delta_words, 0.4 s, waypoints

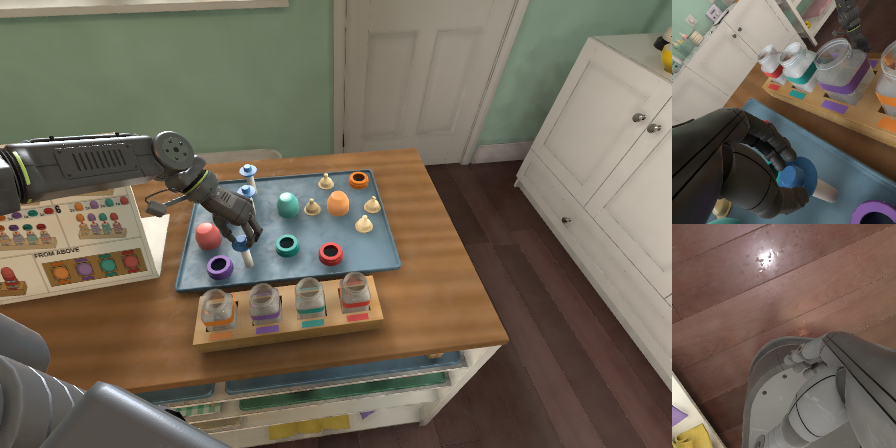R 273 964 -50, -46 56 69, 22 83 -52, 81, tips 13 -10 103, 18 89 104, 3 90 105, -11 90 102, -24 88 86. L -190 511 418, 0 100 0, -98 0 21, 24, tips 13 -21 105, 20 -58 105, 6 -57 105, -8 -34 56, -18 -33 50. Base. Head 22 48. Camera 1366, 0 74 67, 100 0 0

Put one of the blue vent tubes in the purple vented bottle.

R up 1 away 1 tipaway 0t500500500i500500500 L right 0 ccw 1 close 14t499494500i500508500m500506500r500500499l500500500 B501500500 E501500
